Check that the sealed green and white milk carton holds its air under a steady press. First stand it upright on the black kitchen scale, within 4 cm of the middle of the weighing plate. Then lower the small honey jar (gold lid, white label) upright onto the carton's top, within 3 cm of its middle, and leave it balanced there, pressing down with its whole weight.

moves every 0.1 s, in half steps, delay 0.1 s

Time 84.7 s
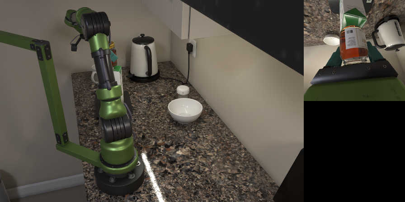C531 R459625553558578523463500593072e459566471

hold
hold
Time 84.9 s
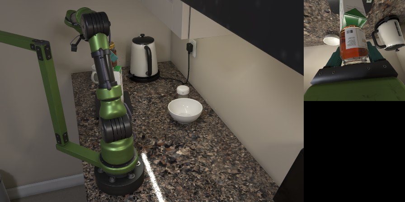C531 R459625553558578523463500593081e459566471

hold
hold
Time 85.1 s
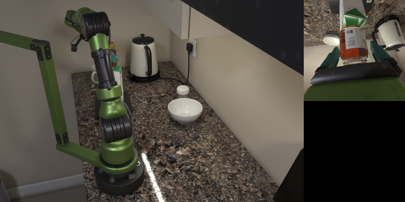C531 R459625553558578523463500593094e459566471

hold
hold
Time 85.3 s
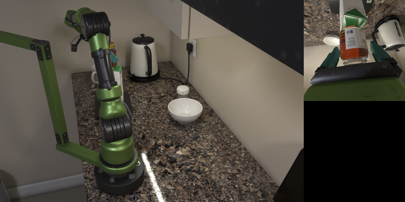C531 R459626553557578523463500593094e459566471

R490488496
R480472490
